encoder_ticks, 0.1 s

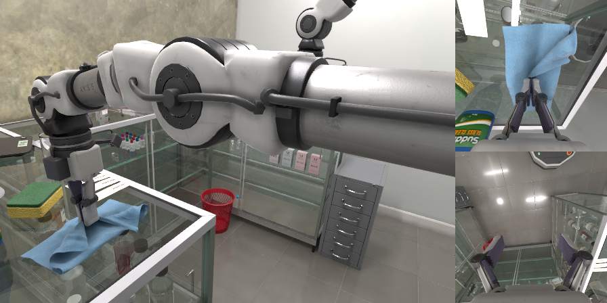R joints 145 0 99 0 -46 0, 564 -248 1178, 0 0 -100, 0 100 0, 96. L joints 95 1 20 1 -80 102, 742 257 1033, -9 -2 -100, -97 -22 9, 1. Torso joints 789. Camera 275 469 1346, 55 -75 -36, -79 -61 5
3699,2047,3170,2048,1521,2048,96,3132,2060,2276,2057,1135,3203,1,789

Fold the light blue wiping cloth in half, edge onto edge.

3699,2047,3170,2048,1521,2048,96,3128,2061,2286,2055,1163,3202,0,789
